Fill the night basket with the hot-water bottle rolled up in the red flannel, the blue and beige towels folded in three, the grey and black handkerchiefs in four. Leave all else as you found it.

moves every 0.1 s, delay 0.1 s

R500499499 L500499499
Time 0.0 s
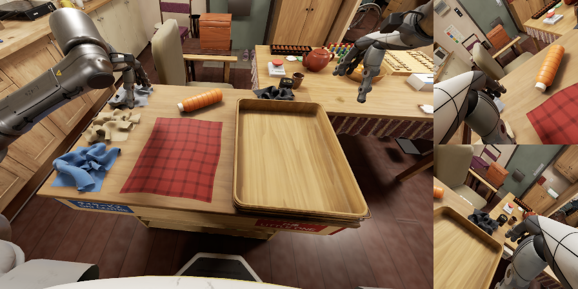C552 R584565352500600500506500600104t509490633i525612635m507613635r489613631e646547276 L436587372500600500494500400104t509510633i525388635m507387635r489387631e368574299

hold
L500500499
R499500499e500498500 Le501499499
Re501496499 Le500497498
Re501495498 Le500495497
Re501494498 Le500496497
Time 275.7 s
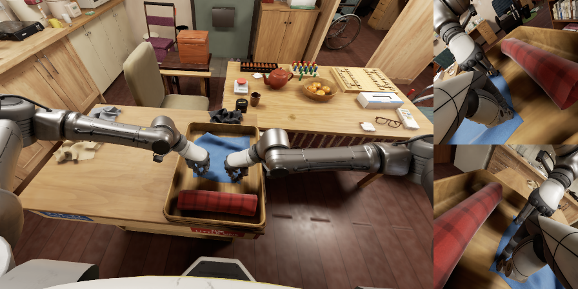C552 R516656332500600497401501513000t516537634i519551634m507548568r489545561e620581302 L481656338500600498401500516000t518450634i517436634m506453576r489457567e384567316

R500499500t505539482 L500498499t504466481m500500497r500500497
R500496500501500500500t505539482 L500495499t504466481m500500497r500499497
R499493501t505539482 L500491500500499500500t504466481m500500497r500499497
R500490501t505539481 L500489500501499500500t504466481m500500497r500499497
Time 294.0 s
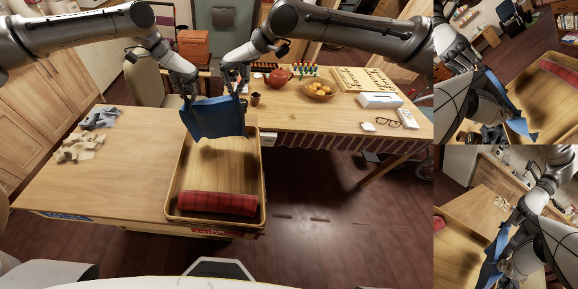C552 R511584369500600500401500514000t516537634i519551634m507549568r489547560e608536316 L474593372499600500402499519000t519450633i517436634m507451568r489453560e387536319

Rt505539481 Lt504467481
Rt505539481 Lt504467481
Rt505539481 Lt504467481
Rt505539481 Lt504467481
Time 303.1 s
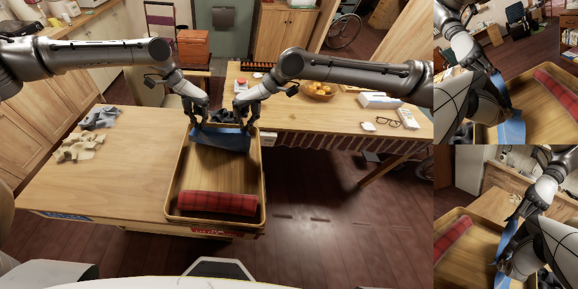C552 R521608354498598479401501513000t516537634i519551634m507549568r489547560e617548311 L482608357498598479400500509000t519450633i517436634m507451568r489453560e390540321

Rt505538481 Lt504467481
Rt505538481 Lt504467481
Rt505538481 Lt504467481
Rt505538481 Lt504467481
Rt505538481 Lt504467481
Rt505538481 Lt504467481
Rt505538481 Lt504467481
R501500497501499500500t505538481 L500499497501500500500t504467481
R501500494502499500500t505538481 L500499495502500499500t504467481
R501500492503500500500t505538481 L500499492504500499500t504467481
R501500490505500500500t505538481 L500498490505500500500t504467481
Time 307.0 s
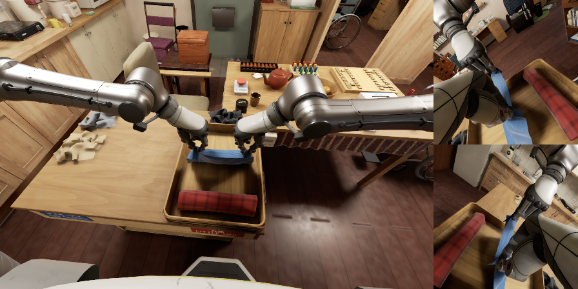C552 R521614331500600500401500513000t516538634i519551634m507549568r489547560e629552301 L482614333500600500400500506000t519450633i517436634m507451568r489453560e377539312

R500514490t505538481 L499514490t504467481e501508501
R499515492t505538481 L499515492t504467481
R500516494t505538481 L500516494t504467481
R500517495t505538481 L500516495t504467481
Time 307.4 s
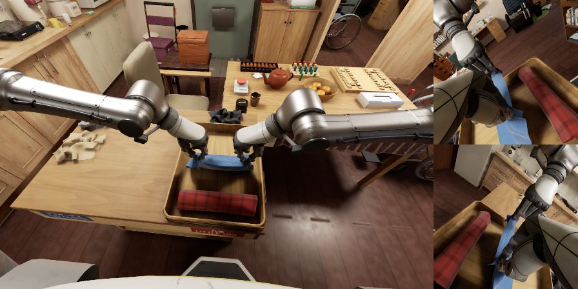C552 R521620327500600500401500513000t516538634i519551634m507549568r489547560e629557300 L482620330500600500400500506000t519450633i517436634m507451568r489453560e377543312

R500517499t505538481 L500516498t504467481
R500515503t505538481 L500515503t504467481
R501512508t505538481 L500513508t504467481
R501510512t505538481 L500510512t504467481
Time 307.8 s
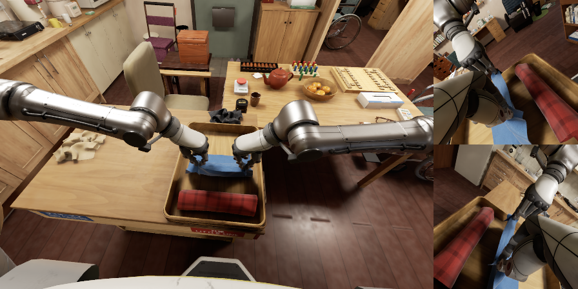C552 R521627328500600500401500512000t516538634i519551634m507549568r489547560e628562300 L482627331500600500400500506000t519450633i517436634m507451568r489453560e378548313

R501508514t505538481 L501508514t504467481
R501507515t505538481e495497506 L501507515t504467481
R502506515t505538481 L501506515t504467481
R502506515t505538481 L501506515t504467481
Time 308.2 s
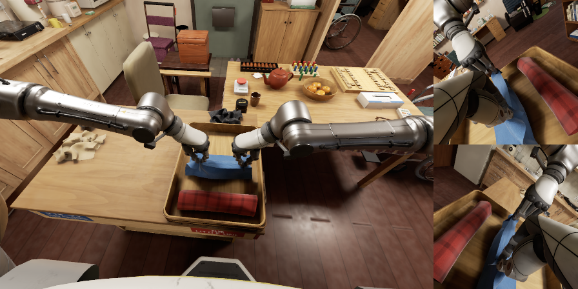C552 R521632334500600500401500512000t516538634i519551634m507549568r489547560e626562302 L482632337500600500400500506000t519450633i517436634m507451568r489453560e380549315

R501507515t505538481 L501506515t504467481
R501506515t505538481 L501506515t504467481
R501506515t505538481 L501506515t504467481
R501506515t505538481 L501506515t504467481
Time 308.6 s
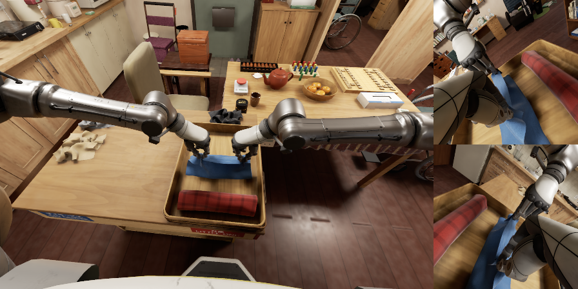C552 R522635342500600500401500512000t516538634i519551634m507549568r489547560e624563304 L483635344500600500400500506000t519450633i517436634m507451568r489453560e383551317

R501505515t505538481 L501505515t504467481e508502506
R501504514t505538481 L501505514t504467481e510502507
R501503512t505538481 L501504512t504467481
R501503510t505538481 L500502510t504467481
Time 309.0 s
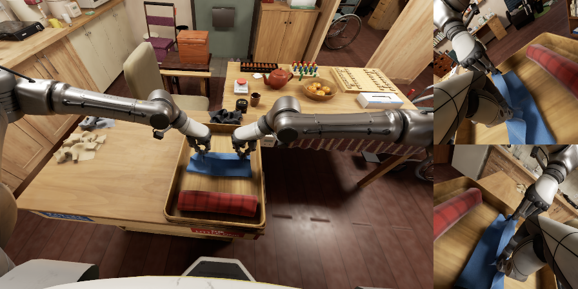C552 R522638348500600500401500512000t516538634i519551634m507549568r489547560e621564306 L483638351500600500400500506000t519450633i517436634m507451568r489453560e387552320

R501501508t505538481 L500500508t504467481
R501500505t505538481 L500501505t504467481
R500500503t505538481 L500500502t504467481
Rt505538481 Lt504467481
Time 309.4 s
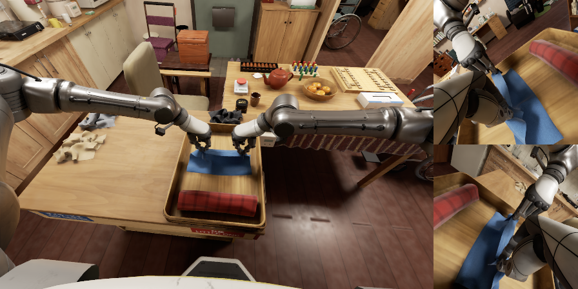C552 R522638352500600500401500512000t516538634i519551634m507549568r489547560e620564307 L483638355500600500400500506000t519450633i517436634m507451568r489453560e388553320

Rt505538481 L500499500t504467481
R501499498t505538481 Lt504467481
Rt505538481 Lt504467481
Rt505538481 Lt504467481
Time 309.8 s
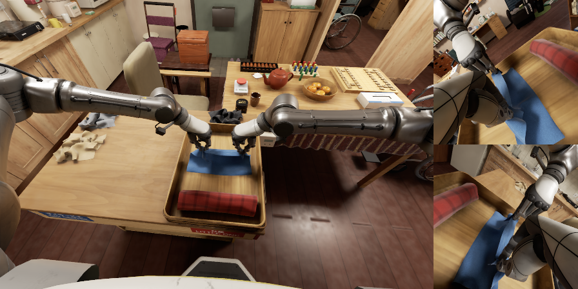C552 R522638352500600500401500512000t516538634i519551634m507549568r489547560e620564307 L483638355500600500400500506000t519450633i517436634m507451568r489453560e388553320

R500499499t505538481 Lt504467481
R500499500t505538481 L500500500t504467481
R500500502t505538481 L500500501t504467481
R500501503500501500500t505538481 L500501503t504467481
R500501505t505538481 L500501505t504467481
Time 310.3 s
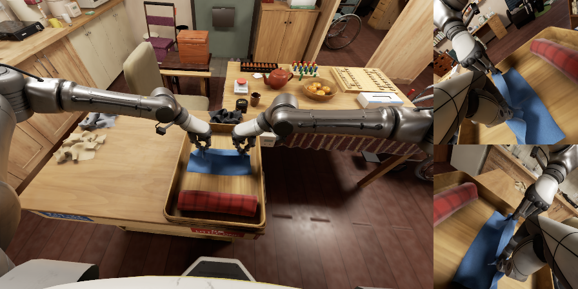C552 R522639353500600500401500513000t516538634i519551634m507549568r489547560e619564308 L483639356500600500400500506000t519450633i517436634m507451568r489453560e388553321

R501502506t505538481 L500501506t504467481
R501502507t505538481 L500502507t504467481
R501502506t505538481 L501502506t504467481
R501501506t505538481 L500502506t504467481
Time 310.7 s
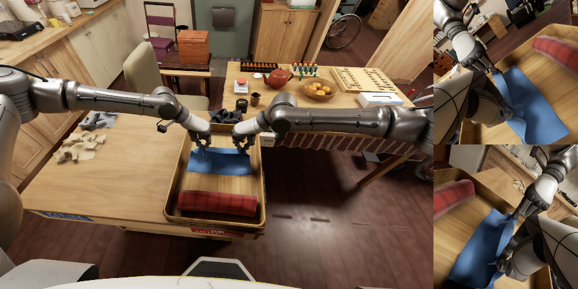C552 R523640356500600500401500513000t516538634i519551634m507549568r489547560e618565309 L484640359500600500400500506000t519450633i517436634m507451568r489453560e390555322

R500500504t505538481 L500501504t504467481
R500500502t505538481 L500500502t504467481
R501500501t505538481 L500499501500500500500t504467481
Rt505538481 Lt504467481
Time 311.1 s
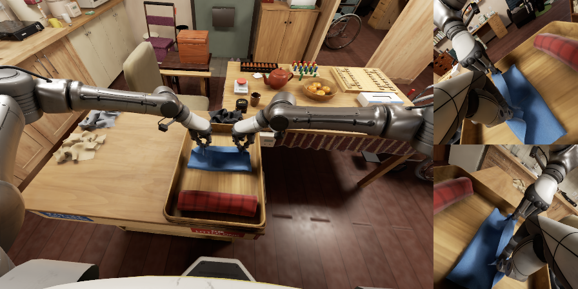C552 R523640358500600500401500513000t516538634i519551634m507549568r489547560e617565309 L484641361500600500400500506000t519450633i517436634m507451568r489453560e390555322

Rt505538481 Lt504467481
Rt505538481 Lt504467481
Rt505538481 Lt504467481
Rt505538481 Lt504467481
Rt505538481 Lt504467481
R500499497t505538481 L500500498t504467481
R500500495t505538481 L499500496t504467481
R500501493t505538481 L499501493t504467481
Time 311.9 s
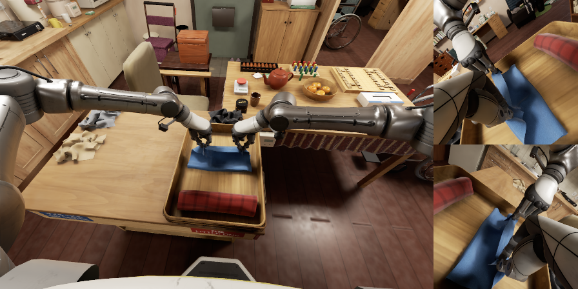C552 R523641357500600500401500513000t516538634i519551634m507549568r489547560e618565309 L484641360500600500400500506000t519450633i517436634m507451568r489453560e390556322

R500502492t505538481 L499501492500500501500t504467481
R499503490t505538481 L499502491t504467481
R499503488t505538481 L499503489t504467481
R500504488t505538481 L499504488t504467481e500500500
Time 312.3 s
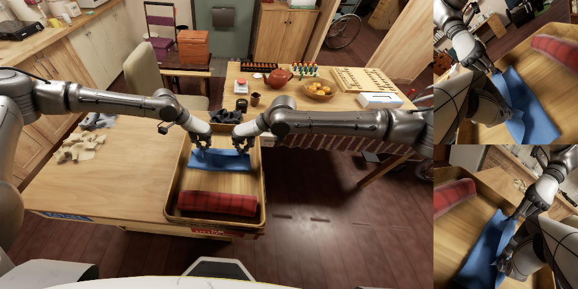C552 R522642354500600500401500513000t516538634i519551634m507549568r489547560e619566308 L483642357499600500400500506000t519450633i517436634m507451568r489453560e389556321

R500504488t505538481 L499504488t504467481
R499504488t505538481 L499504488t504467481
R499504488t505538481 L499504488t504467481
R499504487t505538481e501501499 L499503487t504467481
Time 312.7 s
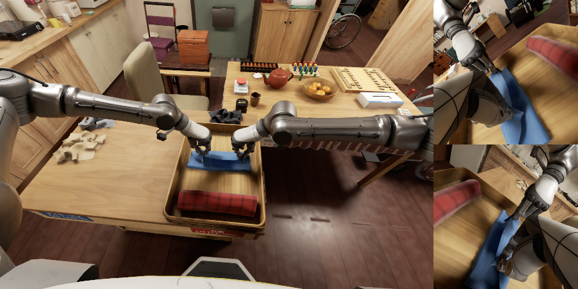C552 R522644349500600500401500513000t516538634i519551634m507549568r489547560e620568306 L483644352500600500400500506000t519450633i517436634m507451568r489453560e388555320

R500503487t505538481 L499503487t504467481
R500504488t505538481 L499505488t504467481
R500506489t505538481 L499506489t504467481
R500508492t505538481 L499508492t504467481
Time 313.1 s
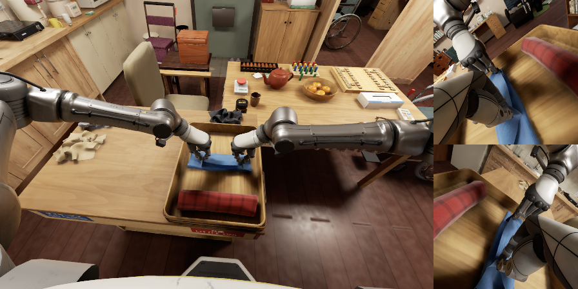C552 R522646344500600500401500513000t516538634i519551634m507549568r489547560e622569305 L483646348500600500400500506000t519449633i517436634m507451568r489453560e386557319

R500510496500500499500t505538481 L499510496t504467481
R500511498t505538481 L500510498t504467481
R500510500t505538481 L500510500t504467481
R500508501t505538481 L500509501t504467481
